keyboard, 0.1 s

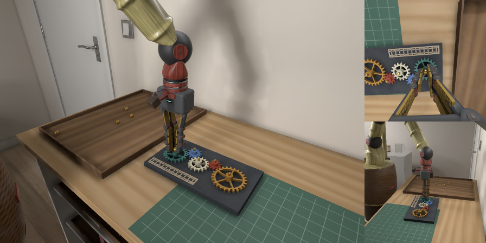R -18 381 556, -1 100 -1, -79 0 62, 13. Camera 1277, 0 48 88, 100 0 0

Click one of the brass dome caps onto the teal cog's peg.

> z18
